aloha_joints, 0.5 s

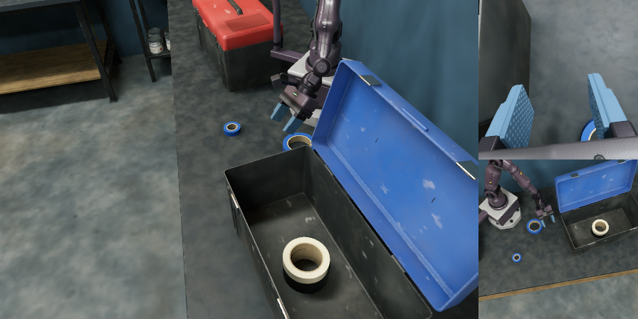R joints -27 17 -4 134 -91 29 -47, 367 56 210, 59 -29 -75, -44 -90 0, 56. Camera 1076 476 889, -54 -46 -70, -58 81 -8
[-0.469, 0.289, -0.076, 2.345, -1.590, 0.504, -0.823, 0.59]

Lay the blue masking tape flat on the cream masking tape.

[-0.672, 0.514, 0.056, 2.518, -1.686, 0.773, -0.161, 0.59]
